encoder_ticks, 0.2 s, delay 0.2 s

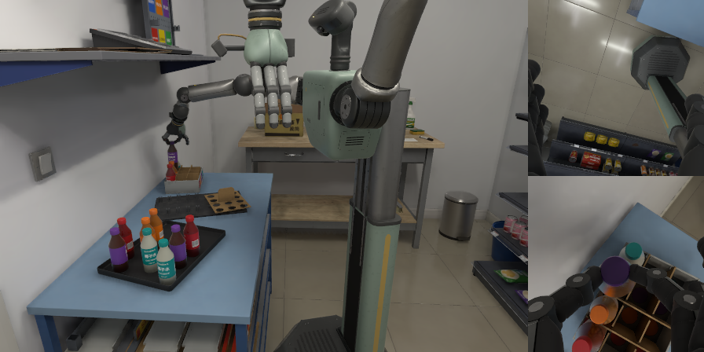R joints 98 53 -114 50 -60 -21 -120, 673 -705 240, 29 -58 -76, -89 -45 0, 20, tips 0 -20 144, 23 78 145, 0 17 146, -23 78 145. L joints 4 146 5 101 -85 57 -165, 386 455 542, 0 0 -100, 0 -100 0, 126, tips 0 76 145, 23 -74 147, 0 -74 147, -23 -74 147. Torso joints 838. Base. Camera 504 1093 636, -16 -93 -32, -98 18 -1
3162,2649,755,2619,1364,1810,683,20,0,-20,144,23,78,145,0,17,146,-23,78,145,2089,3712,2107,3196,1086,2692,169,126,0,76,145,23,-74,147,0,-74,147,-23,-74,147,838,0,0,2048

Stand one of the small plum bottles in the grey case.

3133,2652,754,2623,1392,1808,691,5,0,-3,138,23,78,145,0,-7,135,-23,78,145,2089,3712,2107,3196,1086,2692,169,126,0,76,145,23,-74,147,0,-74,147,-23,-74,147,838,0,0,2048
